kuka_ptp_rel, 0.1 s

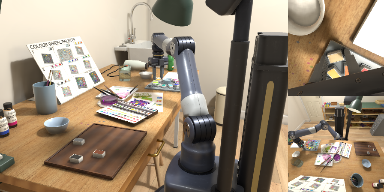R joints 54 39 45 0 96 -10, 376 -438 29, -1 0 -100, -70 -71 0, 37. Torso joints 128. Base. Camera -57 970 402, 33 -89 -32, -94 -35 -1

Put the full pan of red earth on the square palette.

PTP_REL {A1 -0.28, A2 -0.51, A3 -1.17, A4 0.01, A5 1.71, A6 1.03}
